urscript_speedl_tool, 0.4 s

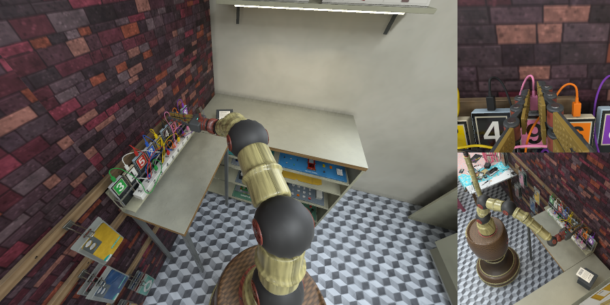R -297 542 789, -95 -1 32, 32 -2 95, 11. Base. Camera 766, 0 72 70, 100 0 0

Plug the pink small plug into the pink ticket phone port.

speedl(in_tool([-0.016, -0.003, 0.001, 0.00, -0.03, 0.00]), a=5)
rq_move(255)
set_base([0.000, 0.000, 0.000])
